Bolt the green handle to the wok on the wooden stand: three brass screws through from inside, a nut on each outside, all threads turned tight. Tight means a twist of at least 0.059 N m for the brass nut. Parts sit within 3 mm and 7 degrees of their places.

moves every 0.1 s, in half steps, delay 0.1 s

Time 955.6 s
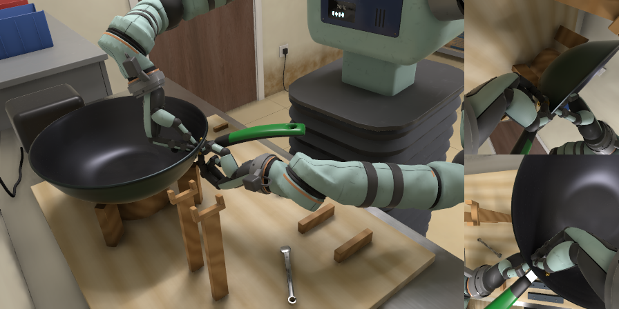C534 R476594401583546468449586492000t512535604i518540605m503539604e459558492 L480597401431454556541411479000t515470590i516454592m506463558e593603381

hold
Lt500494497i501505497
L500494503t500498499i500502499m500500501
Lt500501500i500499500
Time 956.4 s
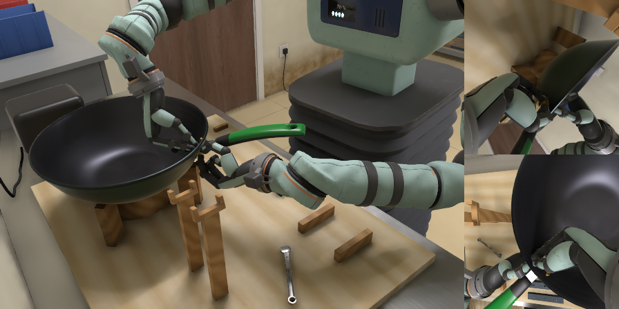C534 R476594401583546468449586492000t512535604i518540605m503538604e459558491 L480597401431453555539412475002t515472590i516453591m506463557e593603381

L502496501573526468500
L500494503572528465500t500504501i499496501
L500494503571530463500
L503494502565528464500
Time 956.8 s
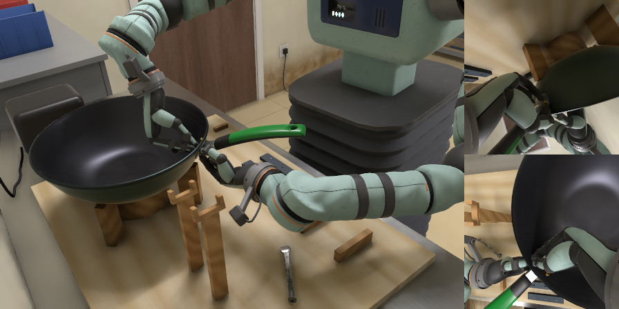C534 R476594400583546468449586492000t512535604i518540605m503538604e459558491 L480597400428446542514428432007t514476591i515449591m506463557e588600380

L502494504540518478500t500498499
L500494503
Lt500497500i499497502
L500496503500500500500
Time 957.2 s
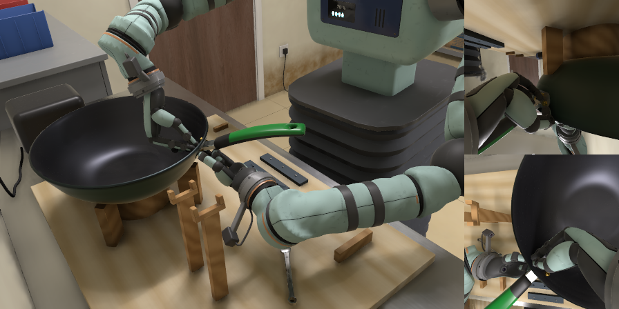C534 R476594401583546468449586492000t512535604i518540605m503538604e459558492 L480596400424446536492453412007t514475590i515449591m506463557e584599380

hold
L499496504t500497500i500502501m500500505
Lt500496500i500504501
L500498507t500496500i500504501
Lt500496500i501505500
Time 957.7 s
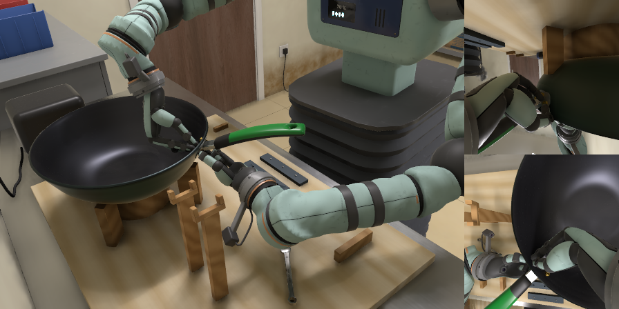C534 R476594401583546468449586492000t512535604i518540605m503538604e459558492 L480596400424446536492453412003t515472591i515450592m506463561e584599380

Lt500501500i501505500
Li501505499
L498496503495496504500t501497497i501503498
L499496502477490513500t501495497i500502498m500500499
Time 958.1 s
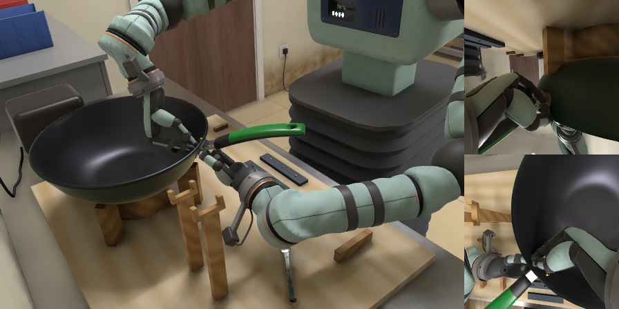C534 R476594401583546468449586492000t512535604i518540605m503538604e459558492 L480597401424446536492453412000t514472591i516455592m506463562e584599380

L499496502463484522500t501494498i500502499m500500498
L499496502456482524500m500500497
L499496502456482524500
L499496502456482524500
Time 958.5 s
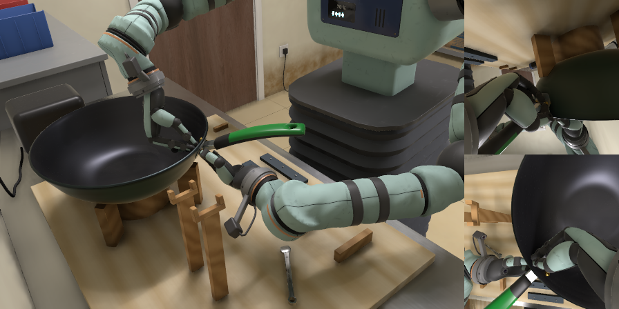C534 R476594401583546468449586492000t512535604i518540605m503538604e459558492 L480597401427445541508434425000t515471590i516455591m506463560e587600380

L499496502460484520500t500494498i501504498m500500499
L500496503477490510500i501505498m500500499
Lt500493497m500500498
Li501506497
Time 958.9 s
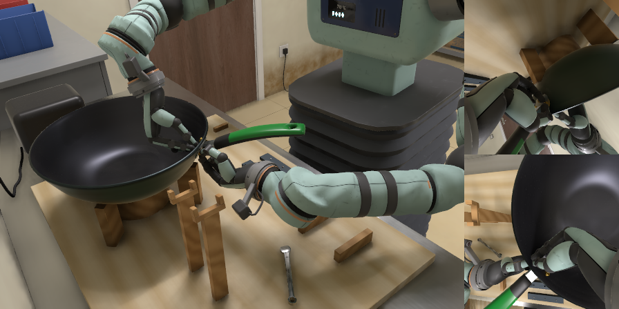C534 R476594401583546468449586492000t512535604i518540605m503538604e459558492 L480597401429447547524420446000t515471591i516455591m506463559e590601380

L499494504499500502500t501492496
Lt501491496i501507496m500500499
L500494503t501495498i501504498
Lt500499500i500501500m500500501
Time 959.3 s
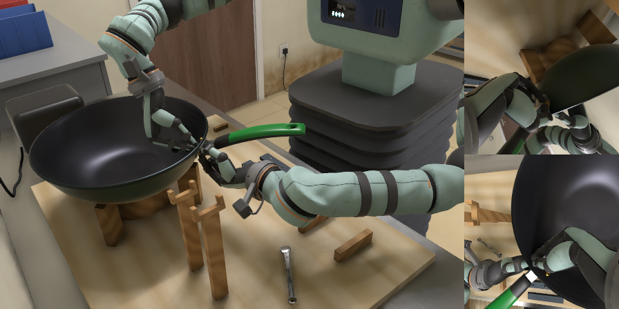C534 R476594401583546468449586492000t512535604i518540605m503538604e459558492 L480597401429447547525419446000t515471591i516455591m506463557e590601380

L499492502t500501500i500499500m500500501
Lt500502500i500498500
L500494503507504498500t500503500i500497500
L500494503524510488500t500504500i500497500
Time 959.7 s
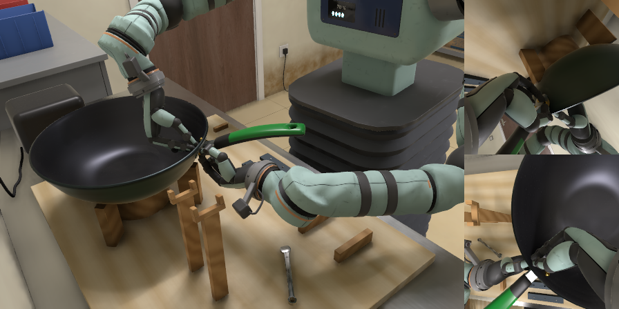C534 R476594401583546468449586492000t512535604i518540605m503538604e459558492 L480597401429447547524419446001t515472591i516453591m506463557e590601380

L502496501539514479500t500505500i500496500
L502496501543516477500t500505501i499496501
L502496501543518477500
L502496504543520477500t500500501
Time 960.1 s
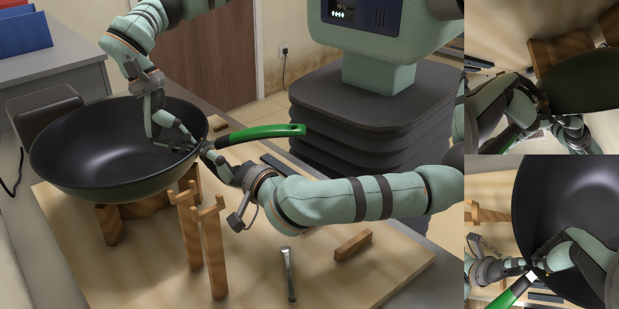C534 R476594401583546468449586492000t512535604i518540605m503538604e459558492 L479596400427445540509434426007t515476590i516450590m506463557e587600380

L502494504533516483500t500498500
L500494503516508492500t500497500
Li499498502
hold
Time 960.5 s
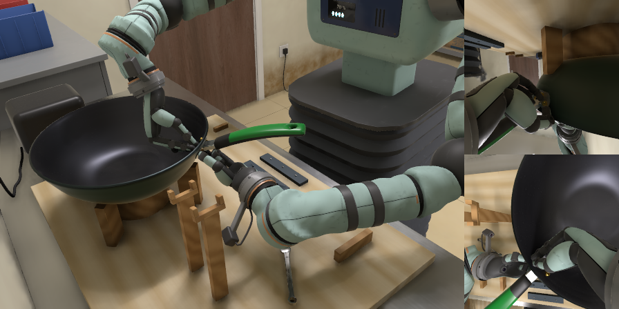C534 R476594401583546468449586492000t512535604i518540605m503538604e459558492 L480596400424446536492453412007t514475591i515450590m506463557e584598380

hold
L499496504t500495500i500503502m499500505
Li500504501
L501496506500498500500i500504501
L499496504t500496500i501505500
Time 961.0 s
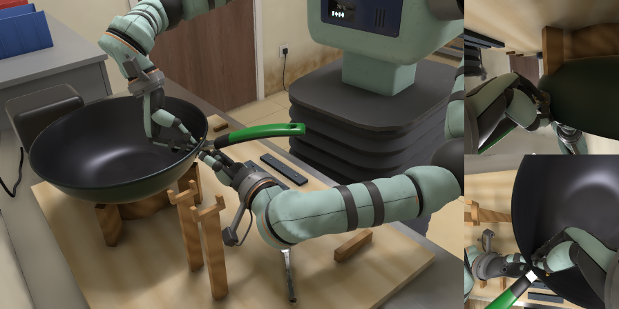C534 R476594401583546468449586492000t512535604i518540605m503538604e459558492 L480596400424446536492453412001t515471591i515452592m505463561e584598380

Lt500501499
L498496503496498502500t501497498i501503498
L498496503481492511500t501496497m500500498
L499496502465486519500t500494498i500503498
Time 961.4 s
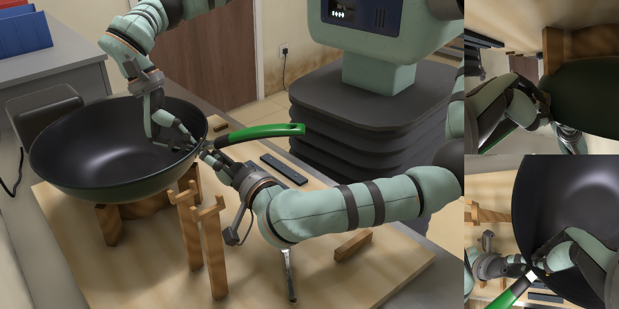C534 R476594401583546468449586492000t512535604i518540605m503538604e459558492 L480597401424446536494451413000t515471591i516455592m505463562e585599380

L499498502459482524500t500495498m500500497
L499498502456480524500
L499498502455482523500i501504498
L499496502459484521500e512510507
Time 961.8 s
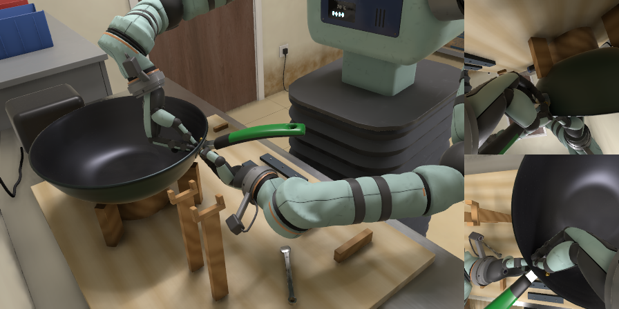C534 R476594401583546468449586492000t512535604i518540605m503538604e459558492 L480597401428445542512430430000t515471590i516454591m505463559e588600380

L499496502473490515500
Lt501494498i501506497m500500498
hold
Lt501493497i501507496
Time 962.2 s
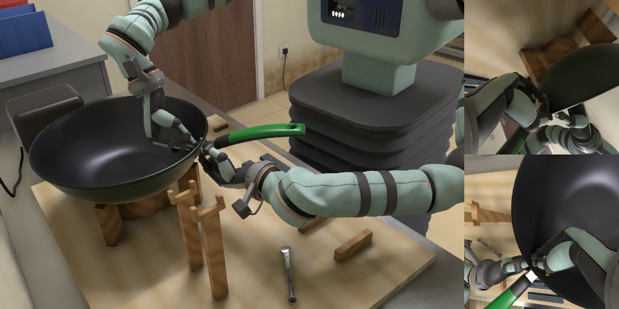C534 R476594401583546468449586492000t512535604i518540605m503538604e459558491 L480597401430447547524420446000t515470590i516454591m505463559e590601381

Lt501494498i501505497
Lt500498499i500502499
L500494503t500501500i500499500m500500501
Lt500502500i500498500
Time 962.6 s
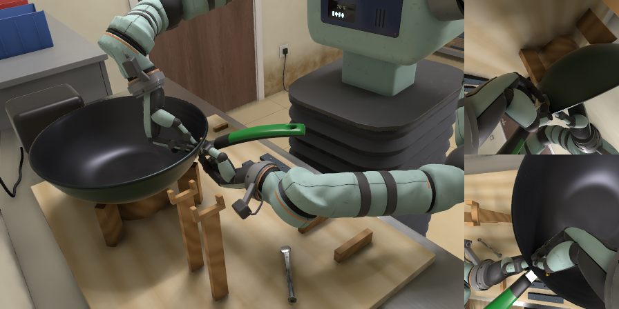C534 R476594400583546468449586492000t512535604i518540605m503538604e459558491 L480597401430447547524420446000t515471590i516454591m505463557e590601381

L500494503501500498500t500503500i500498500
L502494501517506491500t500503500i500497500
L502496501535514484500t500504500i500496500
L502496501541516479500i500496501
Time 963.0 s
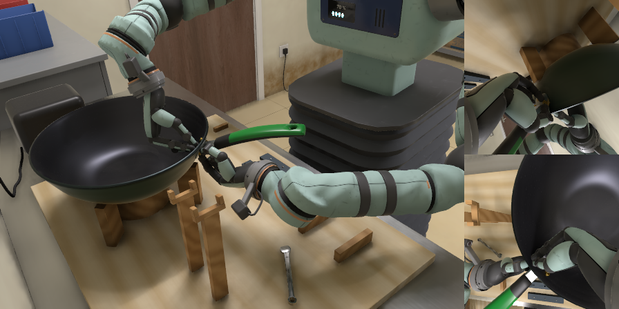C534 R476594401583546468449586492000t512535604i518540605m503538604e459558491 L480596401429446545519424438003t515473590i516452591m505463558e588601380

L502496501543518477500i499496501
L502496501543518477500t500499500
L500494503539516479500
L500494503523510487500i499497502
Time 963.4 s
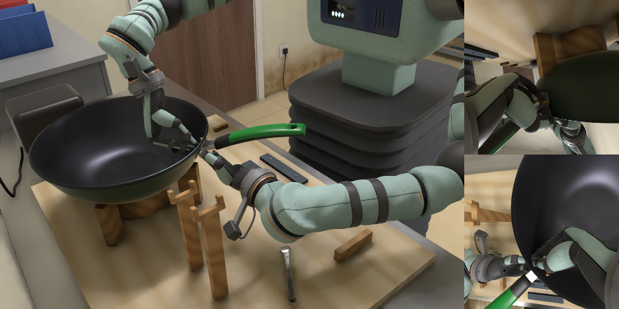C534 R476594401583546468449586492000t512535604i518540605m503538604e459558492 L480596400425445537500444417006t515475590i516450590m505463558e585599380

L500494503508504496500
hold
L499496504
Lt500498501i500500502m500500504
Lt500495501i500503501
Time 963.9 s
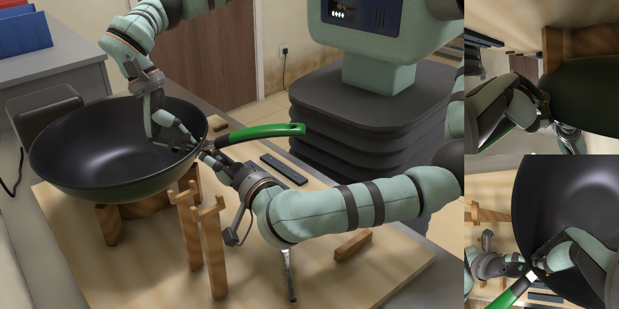C534 R476594401583546468449586492000t512535604i518540605m503538604e459558492 L480596400424446535492453412005t514474590i515449591m505463558e584599380

L500498507i500504501
Lt500496500i500505500
Lt500501499i500504500
Lt500501499i500505500
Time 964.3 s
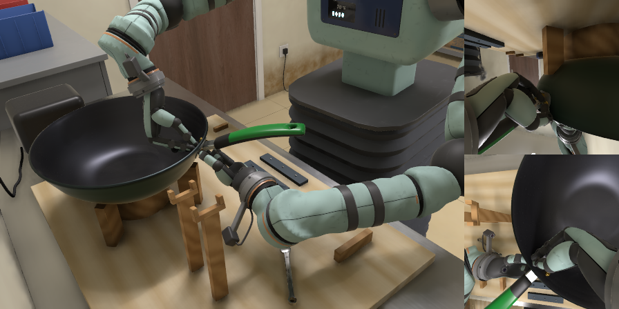C534 R476594401583546468449586492000t512535604i518540605m503538604e459558492 L480597400424446535492453412000t514471591i515453592m505463562e584599380

L498496503496498502500t501498498i501502499
L499496502481492511500t501495498i501502498m500500499
L499496502465484519500t501494498i501503498m500500498
L499496502457482523500
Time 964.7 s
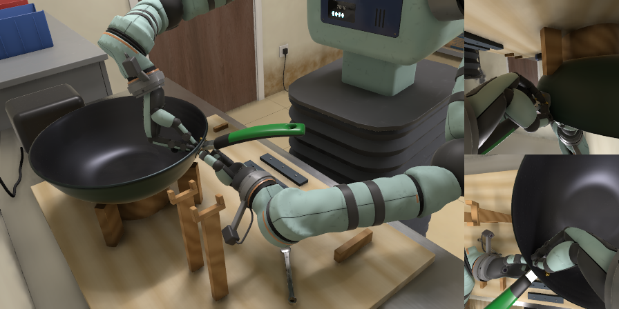C534 R476594401583546468449586492000t512535604i518540605m503538604e459558492 L480597401425445537496448415000t515472590i516455591m505463562e585599380

L499496502456482524500t500494498m500500497
L499498502456482524500i500505498
L499496502457484523500
L500496503472490514500t501493497i501506497m500500498
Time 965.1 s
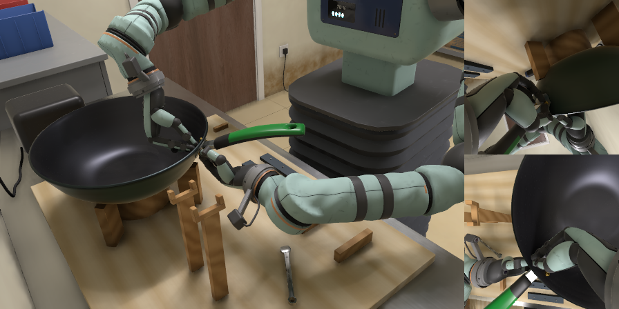C534 R476594401583546468449586492000t512535604i518540605m503538604e459558492 L480597401429446544517425436000t515471590i516454591m505463559e589601380

hold
Lt501491497i502508496m500500498
hold
Lt500493497i500507496
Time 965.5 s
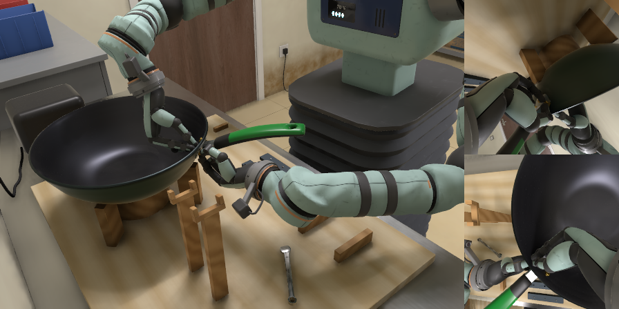C534 R476594401583546468449586492000t512535604i518540605m503538604e459558492 L480597401430447547524419446000t515471590i518454592m505463556e590601380

L499494502t500498498i498503498
Lt501501500i498499500m500500501
Lt502502500i500498500
R504500501 L500494503503500500500t501502500i499497500
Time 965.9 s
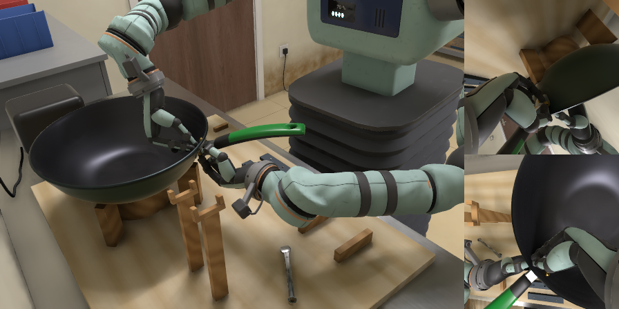C534 R476594401583546468449586492000t512535604i518540605m503538604e459558492 L480597401430447547524419446000t514472590i516454591m505463556e590601380

L502494501519506492500t501503500i500497500
L502494501533514483500t500504500i499496501
L502496501541516479500t500504500
L500496503543516477500t500504500i500497501
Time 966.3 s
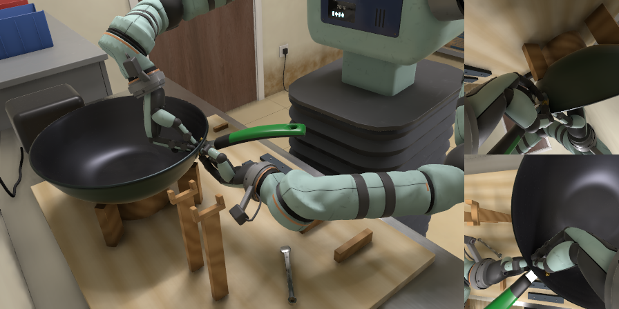C534 R476594401583546468449586492000t512535604i518540605m503538604e459558492 L480596401428445543513429431005t515475590i516451591m505463557e588600380

L500496503541518479500t500500501i500497501
L500494503539518479500t500498500
L500494503524512485500t500497500
L500494503508504496500i499497502
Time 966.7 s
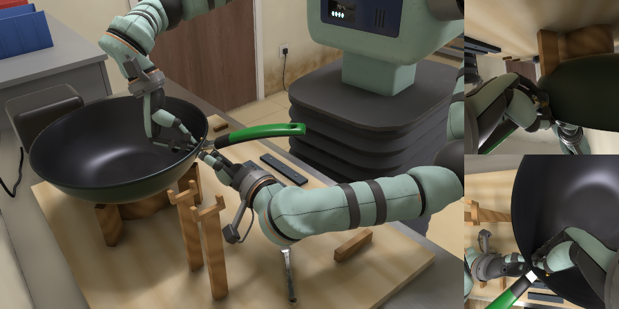C534 R476594401583546468449586492000t512535604i518540605m503538604e459558492 L479596400424446536495450414007t515476590i516451590m505463557e584599380

Li499497502
hold
Lt500498501i499500502m500500505
L501496506t500495500i500503501
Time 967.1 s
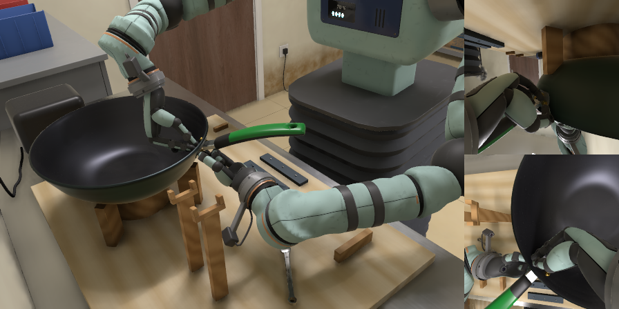C534 R476594401583546468449586492000t512535604i518540605m503538604e459558492 L480596400424446536492453412005t515474590i516450591m505463557e584598380

L500496507i500504501
Lt500495500i500504501m500500502
Lt500501500i500504500
Li500503500
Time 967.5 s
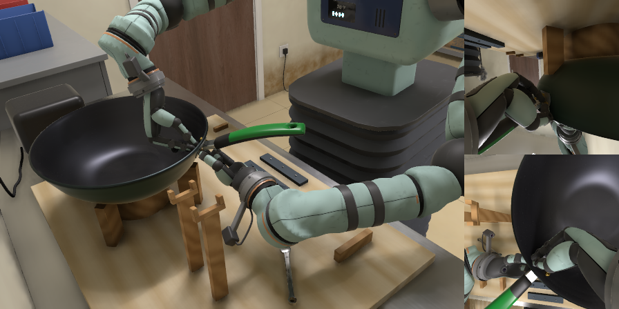C534 R476594401583546468449586492000t512535604i518540605m503538604e459558492 L480597400424446536492453412000t515471591i516454592m505463562e584598380

L499496504496498502500t501497498i501503498m500500499
L498496503477490513500m500500498
L499496502458480526500t500494498i500503498
L499498502448478528500i500503499m500500498
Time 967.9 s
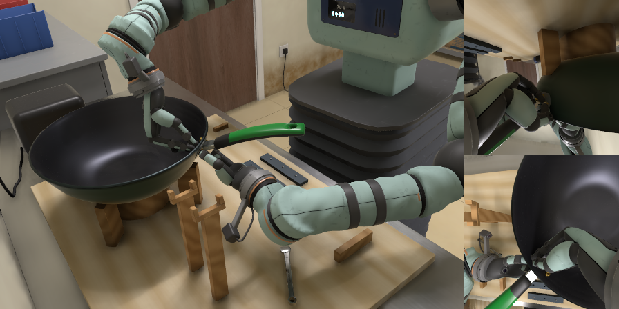C534 R476594401583546468449586492000t512535604i518540605m503538604e459558492 L480597401425445538500443418000t515471590i516455591m505464561e585599380

L499498502445478529500
L499496502443478529500
L499496502447480527500i501504498m500500499e515512507
L499496502467488517500
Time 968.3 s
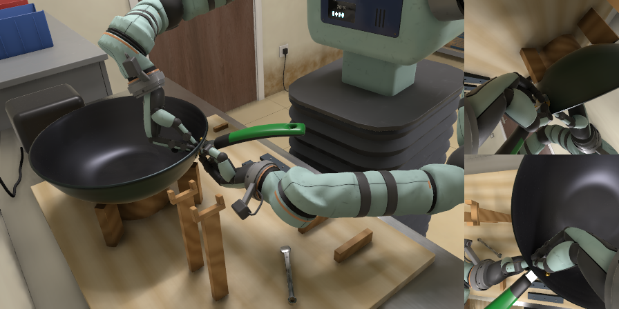C534 R476594401583546468449586492000t512535604i518540605m503538604e459558492 L480597401430448549526418449000t515471590i516454592m505463559e590600379

Lt500494498i501505497m500500498
hold
hold
Lt500497499i500503499
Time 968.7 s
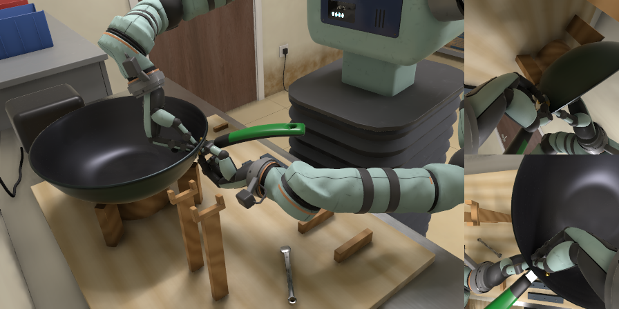C534 R476594401583546468449586492000t512535604i518540605m503538604e459558492 L480597401431449551531415458000t515471590i516454591m505463557e591602380

L500494503t501500500i501500500m500500501
Lt500501500i500499500
L500494503501500498500t500502500i500498500
L502494501521508489500t500503500i500497500
L502496501544516478500t500504500i500496500
L502496501552520474500
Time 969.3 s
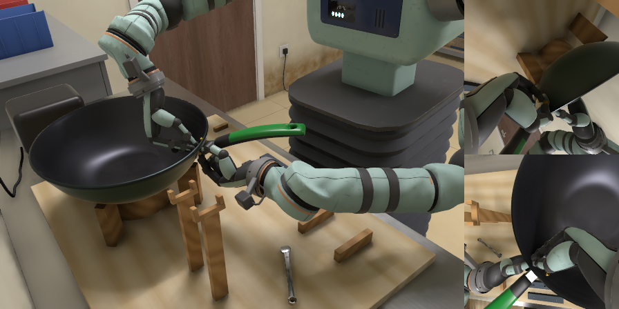C534 R476594401583546468449586492000t512535604i518540605m503538604e459558492 L480597401430448549527417451002t515472590i516453591m505463558e591601380

L502496501553520473500i499497501
L502496501553522473500i499497501
L500494503548522474500t500499500
L500494503528514483500
